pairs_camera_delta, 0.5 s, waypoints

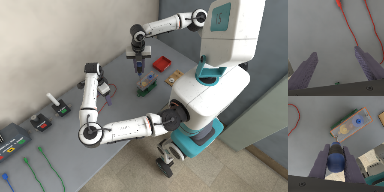R -27 -155 974, 1 53 85, 100 -3 1, 29. L -231 15 961, 1 53 85, -67 -63 40, 87. Base. Camera 1006, -2 -53 -85

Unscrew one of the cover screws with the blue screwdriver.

R: position x=+0 y=+4 z=+5 rotation rx=+0.0 ry=+9.1 rz=+14.0 grip=-29 | L: position x=+0 y=+0 z=+0 | base forward=+0 left=+0 turn_left=+0.0
